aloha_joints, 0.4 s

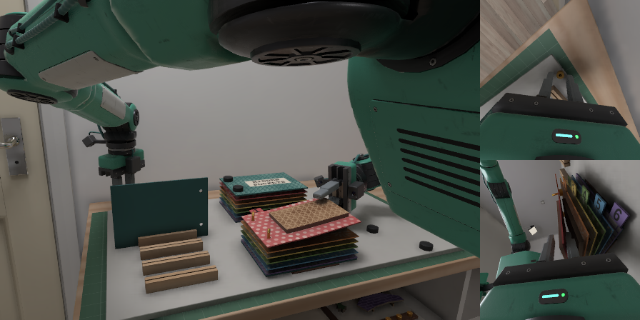R joints 51 40 -82 89 -28 64 -13, 462 -39 941, -44 89 -9, -2 -11 -99, 23. L joints 81 32 -104 51 95 -70 65, 755 347 884, 0 0 -100, 71 -71 0, 28. Torso joints 720. Base. Camera -116 355 1211, 91 -33 -26, -34 -94 2
[1.405, 0.556, -1.810, 0.898, 1.658, -1.226, 1.134, 0.25, 0.889, 0.694, -1.424, 1.560, -0.490, 1.118, -0.219, 0.21, 0.720, 0.000, 0.000, 0.000]

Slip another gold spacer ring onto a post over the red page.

[1.372, 0.539, -1.800, 0.866, 1.652, -1.202, 1.121, 0.25, 0.900, 0.733, -1.400, 1.482, -0.473, 1.236, -0.248, 0.21, 0.720, 0.000, 0.000, 0.000]
